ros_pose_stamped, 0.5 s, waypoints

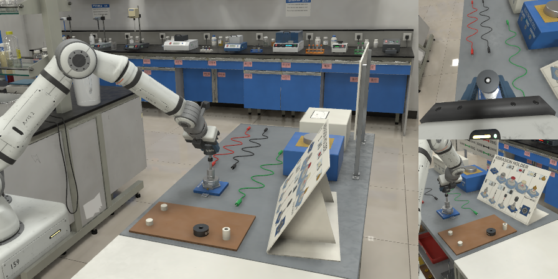R 475 587 159, 3 69 -72, 100 -4 1, 44. Base. Camera 1007 -760 677, -35 88 -32, 93 36 -4
pose: {position: {x: 0.4746, y: 0.5871, z: 0.1585}, orientation: {x: -0.668, y: -0.645, z: -0.271, w: 0.254}}
gripper: {position: 0.0445}
base: {forward: 0.0000, left: 0.0000, turn_left: 0.000}

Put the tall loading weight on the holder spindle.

pose: {position: {x: 0.4741, y: 0.5866, z: 0.1382}, orientation: {x: -0.668, y: -0.645, z: -0.272, w: 0.254}}
gripper: {position: 0.0618}
base: {forward: 0.0001, left: 0.0000, turn_left: 0.000}
